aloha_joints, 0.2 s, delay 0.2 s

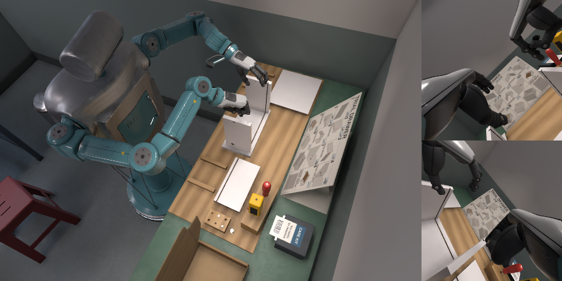R joints 95 -5 -73 82 47 -82 58, 524 146 297, 13 6 -99, 90 42 14, 0, tips 23 46 82, 17 50 125, 6 44 77. L joints 35 72 -16 131 44 -57 43, 519 305 305, 49 -9 -87, -85 15 -50, 66, tips 15 -6 125, 21 -87 125, 4 -87 125. Torso joints 306. Base. Camera 800 -429 1172, -32 42 -85, 89 45 -11
[0.609, 1.251, -0.274, 2.286, 0.770, -0.988, 0.749, 0.69, 0.015, -0.006, 0.125, 0.021, -0.087, 0.125, 0.004, -0.087, 0.125, 1.655, -0.086, -1.280, 1.428, 0.813, -1.438, 1.005, 0.00, 0.023, 0.046, 0.082, 0.017, 0.050, 0.125, 0.006, 0.044, 0.077, 0.306, 0.000, 0.000, 0.000]

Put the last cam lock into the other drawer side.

[0.613, 1.251, -0.274, 2.286, 0.773, -0.991, 0.749, 0.69, 0.015, -0.007, 0.124, 0.021, -0.087, 0.125, 0.004, -0.087, 0.125, 1.672, -0.061, -1.405, 1.454, 0.835, -1.353, 1.094, 0.00, 0.021, 0.044, 0.080, 0.017, 0.048, 0.124, 0.006, 0.044, 0.075, 0.305, 0.000, 0.000, 0.000]
